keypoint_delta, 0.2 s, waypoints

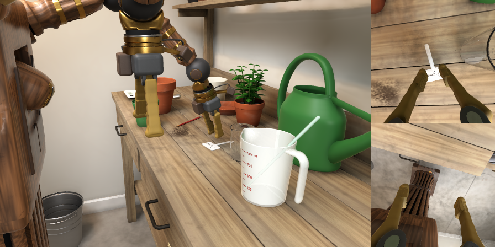R -72 171 529, 0 100 0, 33 0 -94, 100. L 92 337 918, 27 95 14, 47 0 -88, 26. Camera 388, 0 32 95, 100 1 0

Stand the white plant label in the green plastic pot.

R500500500500500500500500500 L501508501
